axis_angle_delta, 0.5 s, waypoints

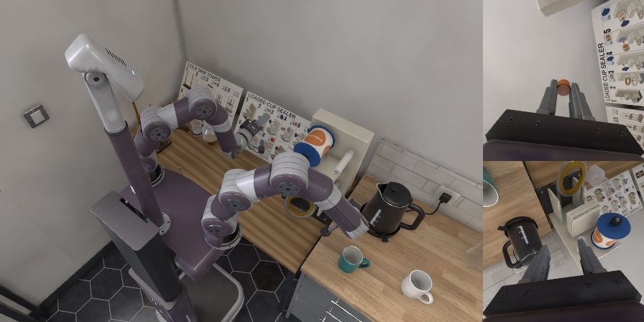R 390 -457 389, 66 31 -69, -5 93 37, 52. L 559 2 408, 100 -1 1, 1 48 -88, 25. Base. Camera -288 -557 1352, 49 40 -77, 62 -78 -1

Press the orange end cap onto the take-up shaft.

right position: -0.1 -0.1 0.0
left position: -0.1 -0.1 0.1; gripper: 1.2
base: -7.5 -13.5 -0.1
